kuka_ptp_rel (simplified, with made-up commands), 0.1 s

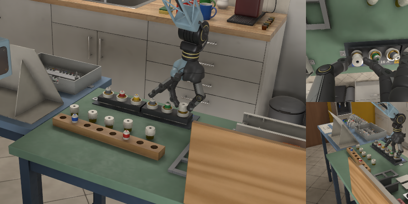R joints 24 78 21 60 -26 46 -91, 881 -191 74, 0 4 -100, 0 100 4, 28, tips 0 -26 176, 30 122 160, 0 26 178, -30 120 161. Torso joints 785. Camera -409 -792 742, 79 45 -43, 51 -86 5

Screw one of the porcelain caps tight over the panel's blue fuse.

PTP_REL {A1 -0.35, A2 -0.23, A3 -0.76, A4 0.34, A5 0.87, A6 -0.49, A7 3.09}
GRIP(12.5)
SET_thumb({thumb_x 0.0, thumb_y 4.3, thumb_z -1.2})
SET_index({index_x 0.0, index_y -3.8, index_z 2.8})
SET_middle({middle_x 0.0, middle_y -6.1, middle_z -2.2})
SET_ring({ring_x 0.0, ring_y -2.2, ring_z 1.1})
